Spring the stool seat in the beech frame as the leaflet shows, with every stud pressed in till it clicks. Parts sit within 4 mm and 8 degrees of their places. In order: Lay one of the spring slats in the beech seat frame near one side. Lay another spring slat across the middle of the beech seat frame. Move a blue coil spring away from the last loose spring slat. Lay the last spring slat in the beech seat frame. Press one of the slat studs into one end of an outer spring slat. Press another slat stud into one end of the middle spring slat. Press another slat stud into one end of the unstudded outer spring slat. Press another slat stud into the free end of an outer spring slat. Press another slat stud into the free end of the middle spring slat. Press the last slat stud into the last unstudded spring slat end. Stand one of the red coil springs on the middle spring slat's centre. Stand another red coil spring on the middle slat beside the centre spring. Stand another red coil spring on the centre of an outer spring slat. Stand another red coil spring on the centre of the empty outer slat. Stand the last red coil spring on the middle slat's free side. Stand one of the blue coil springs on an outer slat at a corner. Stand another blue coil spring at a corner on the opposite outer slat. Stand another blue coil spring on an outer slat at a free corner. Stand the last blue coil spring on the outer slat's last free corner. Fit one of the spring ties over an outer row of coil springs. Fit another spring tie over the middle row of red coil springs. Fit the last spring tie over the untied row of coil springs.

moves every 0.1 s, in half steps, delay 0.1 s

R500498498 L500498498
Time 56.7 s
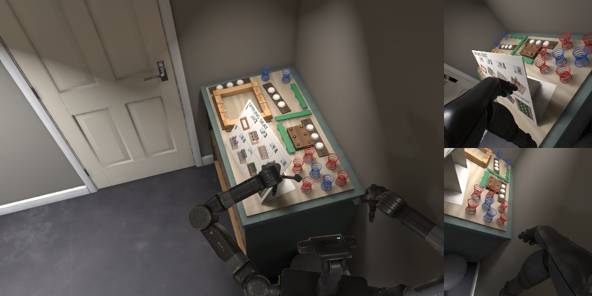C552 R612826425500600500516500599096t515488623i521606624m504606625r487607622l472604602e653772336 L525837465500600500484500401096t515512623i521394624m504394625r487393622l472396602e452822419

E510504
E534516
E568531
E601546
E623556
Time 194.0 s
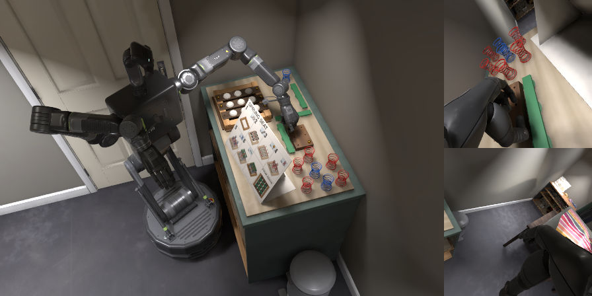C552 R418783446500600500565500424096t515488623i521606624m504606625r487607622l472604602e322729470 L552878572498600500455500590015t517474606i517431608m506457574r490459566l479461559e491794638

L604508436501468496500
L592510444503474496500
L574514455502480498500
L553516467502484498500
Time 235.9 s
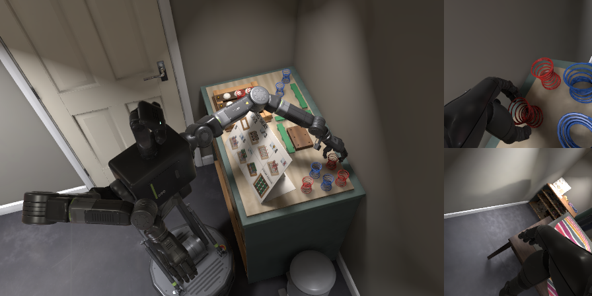C552 R440783361500600500568500426096t515488623i521606624m504606625r487607622l472604602e344729383 L603878521500600500404500529050t515486624i524421625m507421625r490460566l479461559e511800551

Lt501493499i500501500m500502499r500500498l500500498
Lt501487498i499504499m499504498r500500497
Lm499506498l501500497
L498494498t501487498i499508499m500509498r500500497
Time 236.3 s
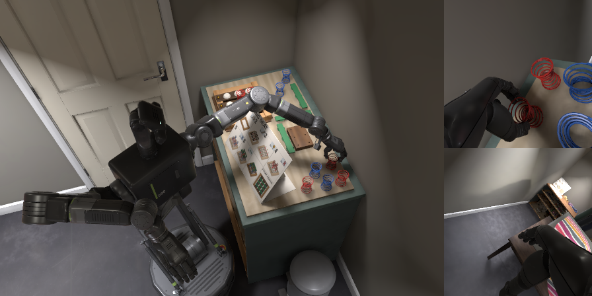C552 R440783361500600500568500426096t515488623i521606624m504606625r487607622l472604602e344729383 L603878521500600500404500529042t515481624i524424625m506424625r490460564l479461558e511800551

L498480500r500500497l501499498
L498460500500496500500l500500498
L490438508500488498500t500486498m500507499r500500497l500500498
L477422521500478500500
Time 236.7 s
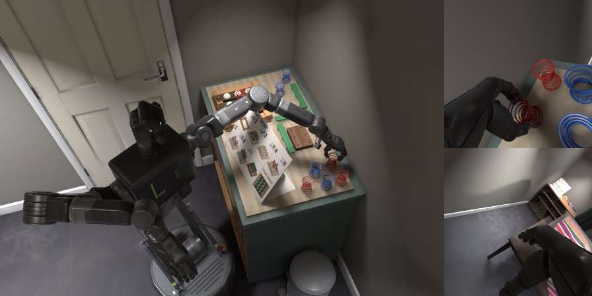C552 R440783361500600500568500426096t515488623i521606624m504606625r487607622l472604602e344729383 L603875521500600500404500528040t515481624i523425625m506425625r490460561l479460555e511798552

L460418542500468500500r500499497l500499498
L446426560500460500500
L435440572502456500500
L427450580500452502500r499499498l500499499e439416527
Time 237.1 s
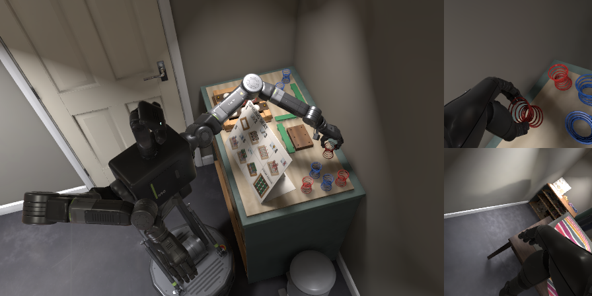C552 R440783361500600500568500426096t515488623i521606624m504606625r487607622l472604602e344729383 L596861528500600500400501509040t514480624i523425625m506425625r490459558l479460553e504784558

L424460584500450502500e438426523
L423468587500448502500
L426472584500448500500r500498499l500499499
L424478584500446502500
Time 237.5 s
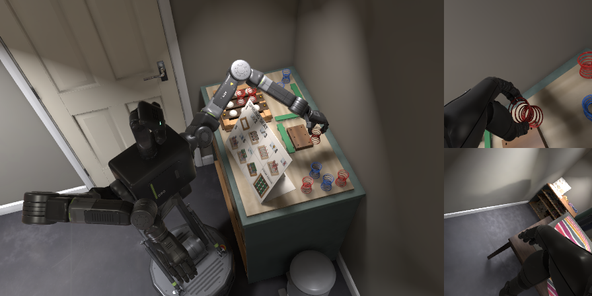C552 R440783361500600500568500426096t515488623i521606624m504606625r487607622l472604602e344729383 L581852545500600500403500476040t514480624i523425625m506425625r490458556l478459552e491768563

L427480580500446502500
L429482579500446502500
L432482577502448500500
L432482577502448500500
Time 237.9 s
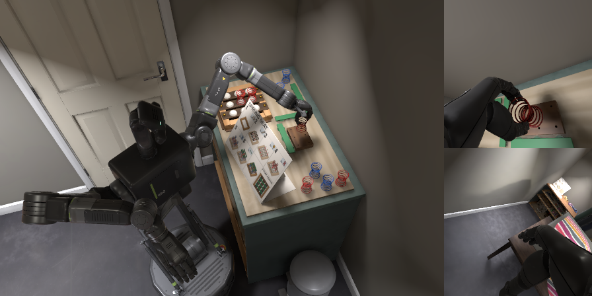C552 R440783361500600500568500426096t515488623i521606624m504606625r487607622l472604602e344729383 L567848562500600499418500442040t514480624i523425625m506425625r490457556l478458551e481759564

L433482573502448502500
L433482571500446502500
L435482572500446502500
L435482574500446500500
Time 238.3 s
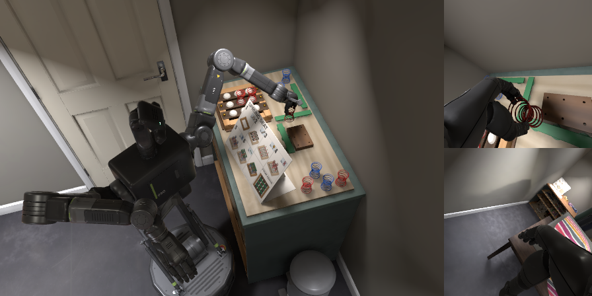C552 R440783361500600500568500426096t515488623i521606624m504606625r487607622l472604602e344729383 L553845577500600500445500417040t514480624i523425625m506425625r490457556l478458551e474753564

L435480574502448500500
L435480574502448500500
L435482574500448502500
L435482574500446502500
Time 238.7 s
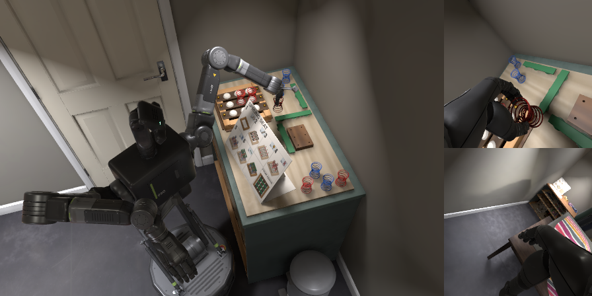C552 R440783361500600500568500426096t515488623i521606624m504606625r487607622l472604602e344729383 L542843591501600500473500404040t514480624i523425625m506425625r490457556l478458551e468750564

L433482573500446502500
L432480575502448500500
L432480577502448500500
L429480579502448500500
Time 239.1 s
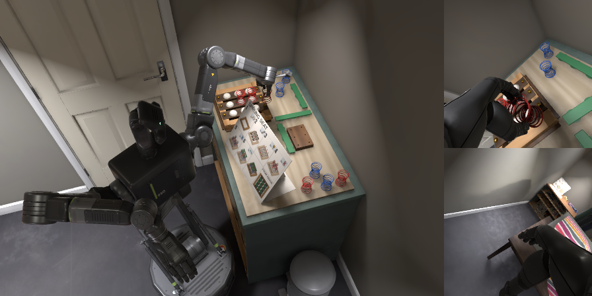C552 R440783361500600500568500426096t515488623i521606624m504606625r487607622l472604602e344729383 L527839608500600499515499401040t514480624i523425625m506425625r490457556l478458551e465749564

L429484580500446502500
L426486582500448502500
L426494584500448502500
L422504585502446500500
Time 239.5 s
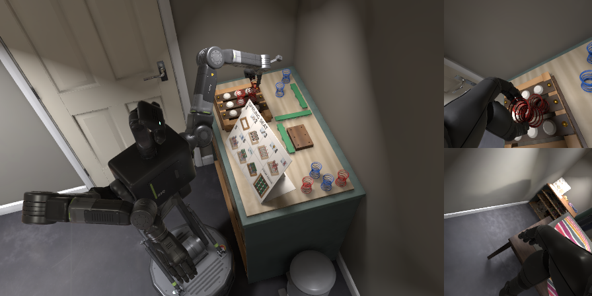C552 R440783361500600500568500426096t515488623i521606624m504606625r487607622l472604602e344729383 L512836624500600499549499413040t514480624i523425625m506425625r490457556l478458551e464752566

L424524584502448500500
L426544582502448500500
L438568568502452500500
L454584549502458500500
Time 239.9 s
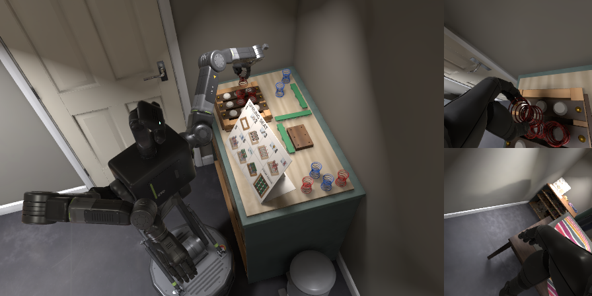C552 R440783361500600500568500426096t515488623i521606624m504606625r487607622l472604602e344729383 L497841642500600499577499436040t514480624i523425625m506425625r490457556l478458551e466762572

L475582527502470502500t502486497
L490570510502478502500
L496548499502486500500
L499524496
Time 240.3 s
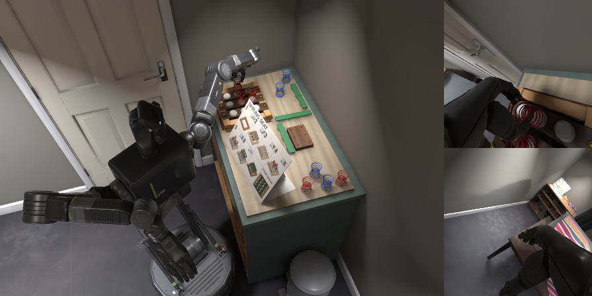C552 R440783362500600500568500426096t515488623i521606624m504606625r487607622l472604602e344729383 L490857650500600499590500456040t515480624i523425625m506425625r490457556l478458551e471781577

hold
hold
hold
hold
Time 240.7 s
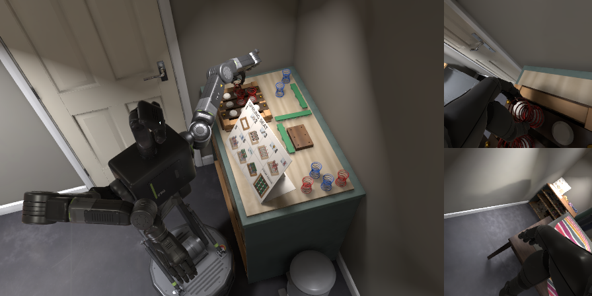C552 R439783361500600500568500426096t515488623i521606624m504606625r487607622l472604602e344729383 L490861650500600500591500459040t515480624i523425625m506425625r490457556l478458551e471784577

hold
hold
L499494494
hold
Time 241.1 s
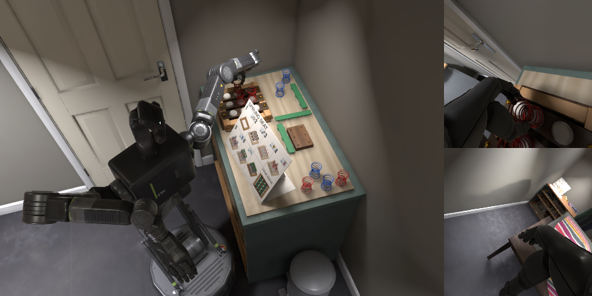C552 R440783361500600500568500426096t515488623i521606624m504606625r487607622l472604602e344729383 L490861650500600500591500458040t515480624i523425625m506425625r490457556l478458551e471784577

hold
hold
hold
Le490514506
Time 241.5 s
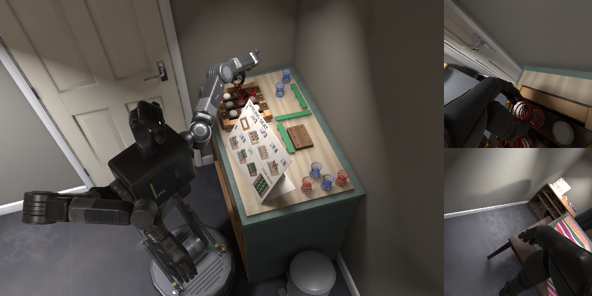C552 R440783361500600500568500426096t515488623i521606624m504606625r487607622l472604602e344729383 L490861649500600500591500458040t515480624i523425625m506425625r490457556l478458551e471783577

Le479524512
Le470532514
L498496498e473536512
Le477540511
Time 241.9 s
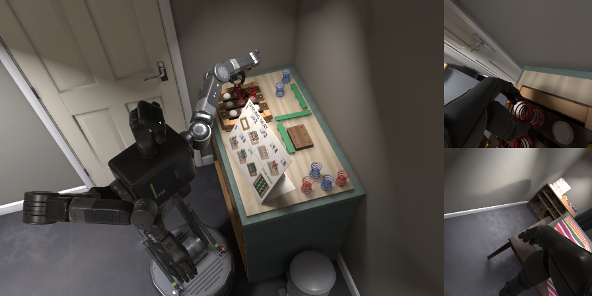C552 R440783361500600500568500426096t515488623i521606624m504606625r487607622l472604602e344729383 L490860649500600500591500458040t515480624i523425625m506425625r490457556l478458551e468787579

Le478538507
Le478540505
Lt500487498e481544504
Le487546503
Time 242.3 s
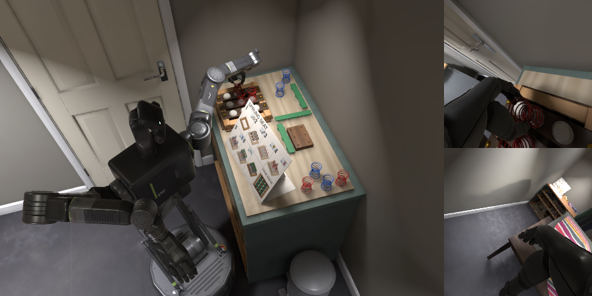C552 R440783361500600500568500426096t515488623i521606624m504606625r487607622l472604602e344729383 L491860649500600500591500458040t515480624i523425625m506425625r490457556l478458551e463794580

Re502500502 Le494542501
hold
hold
hold
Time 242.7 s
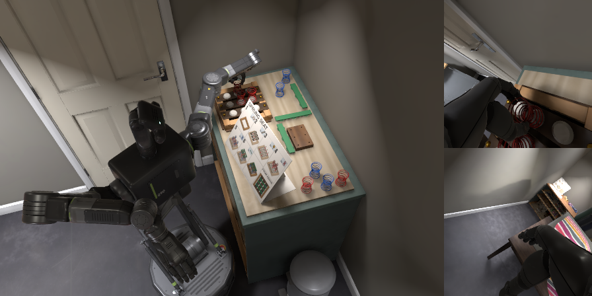C552 R440783361500600500568500426096t515488623i521606624m504606625r487607622l472604602e344729383 L490861649500600500591500459040t514481624i523425625m506425625r490457556l478458551e460801581

L499498494502500502500
L497502493
L497510493
L497514495
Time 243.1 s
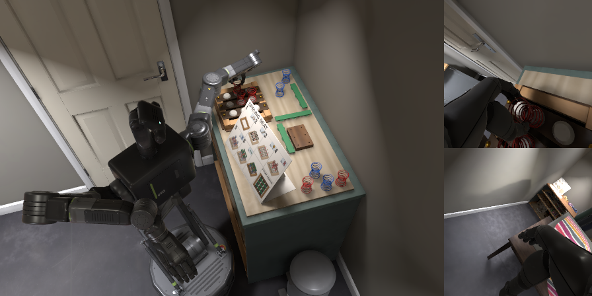C552 R440783361500600500568500426096t515488623i521606624m504606625r487607622l472604602e344729383 L490861649499600500591501459040t514481624i523425625m506425625r490457556l478458551e460801581

L499516496
L501516496
L501514496
L498510498
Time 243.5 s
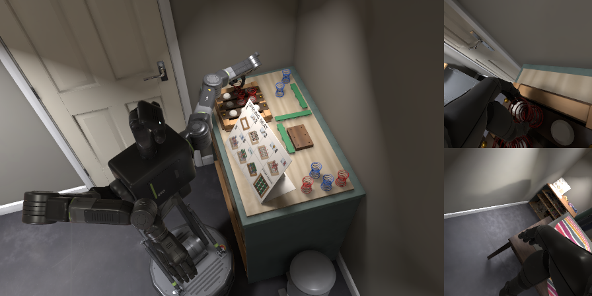C552 R440783361500600500568500426096t515488623i521606624m504606625r487607622l472604602e344729383 L490865649499600500591501459040t514481624i523425625m506425625r490457556l478458551e460803580

hold
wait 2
L501500496t501489498i500505499m500505498
Lt500496500i500502500m500502500
Lt500501500i500499500m500499500
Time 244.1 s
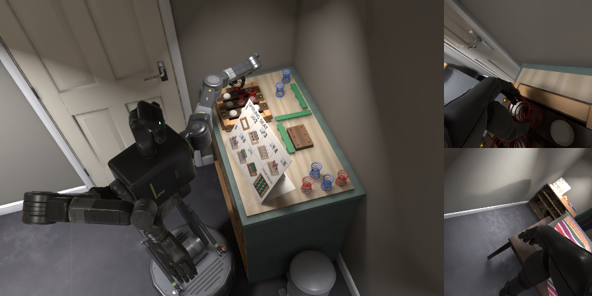C552 R440783361500600500568500426096t515488623i521606624m504606625r487607622l472604602e344729383 L490866649499600500591501459040t514481624i524426625m506425625r490457556l478458551e461804580

Lt500502500i500499500m500499500
Lt500502500i500498500m500498500
Lt500502500i500497500m500497500
Lt500506500i500494500m500494500r500501501l500501501
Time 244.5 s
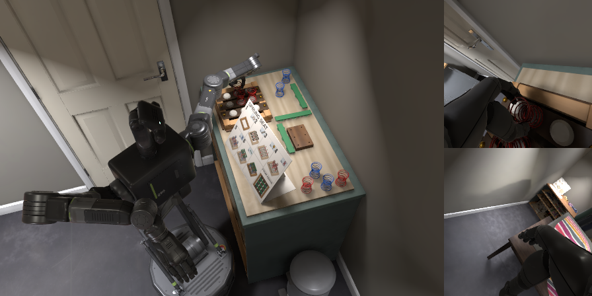C552 R440783361500600500568500426096t515488623i521606624m504606625r487607622l472604602e344729383 L490867649499600500591501459044t514483624i524424625m506423625r490457556l478458551e461804580

Lt501508500i500492500m500492500r500501502l501502504
Lt501507500r500502506l500501503
Lr500501504l501502505
Lr500502506l500500503
